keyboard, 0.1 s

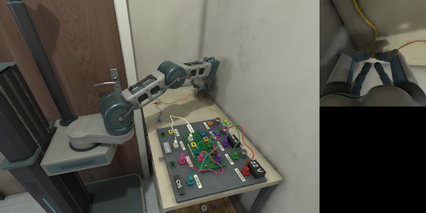R 232 516 963, -2 82 58, -81 -35 47, 22, tips 0 -22 157, 21 0 157, 0 19 156, -19 0 156. Base. Camera 562, -3 56 83, 100 5 0

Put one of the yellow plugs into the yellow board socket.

> a10 r11 w1 k3 e3 j1 x2
